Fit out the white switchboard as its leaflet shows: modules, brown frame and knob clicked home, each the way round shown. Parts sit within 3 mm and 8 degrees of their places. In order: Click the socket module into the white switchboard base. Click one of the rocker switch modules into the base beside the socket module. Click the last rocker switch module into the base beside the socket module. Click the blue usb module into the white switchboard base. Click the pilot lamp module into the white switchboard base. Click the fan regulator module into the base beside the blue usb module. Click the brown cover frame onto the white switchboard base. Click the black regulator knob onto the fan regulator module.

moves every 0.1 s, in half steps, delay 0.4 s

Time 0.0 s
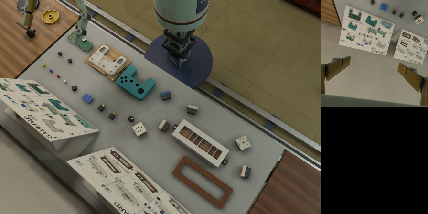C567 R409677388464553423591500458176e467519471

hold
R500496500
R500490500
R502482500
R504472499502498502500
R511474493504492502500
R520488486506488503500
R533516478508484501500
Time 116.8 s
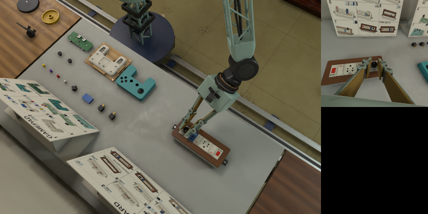C567 R523762336448575460439500579024e534602431

R500510500
R500510500500500502500
R500510500
R500514500
R500518500
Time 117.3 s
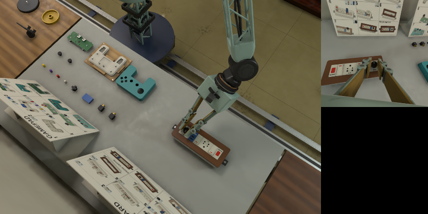C567 R523762336448575460439500579024e534603431

R500520500
R500520498
hold
R500502498500500500500
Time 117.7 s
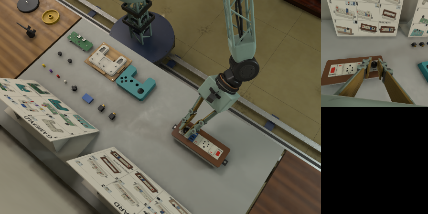C567 R523763336447574460439500579024e535604431

hold
hold
hold
hold
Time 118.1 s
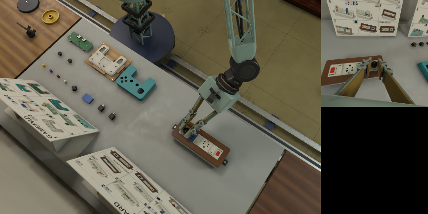C567 R523763336446574460439499580024e535605430

hold
R502500498
hold
hold
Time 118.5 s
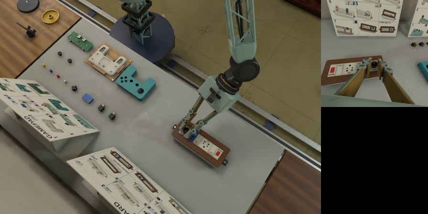C567 R523763336446574460439499580024e535604431

R500500500
hold
hold
hold
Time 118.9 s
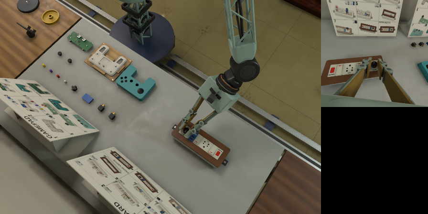C567 R523763336446574460440499580024e535604431

R500500500500500500515
hold
R500500498
hold
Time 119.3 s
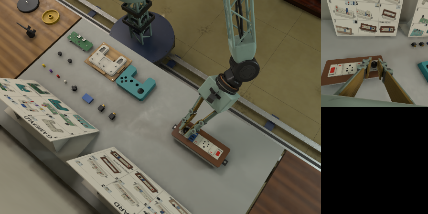C567 R523763336446574460440499580024e535604431

R500500500
hold
hold
hold
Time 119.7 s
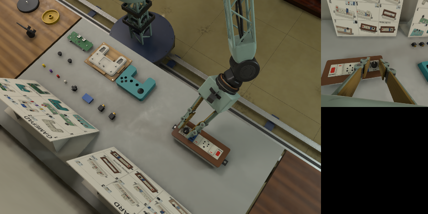C567 R523763336447574460439500580039e535604431

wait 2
R502494500
R504486502
R509466507
R515444510500500500540
R522422515500500500540
R526410517500500500540
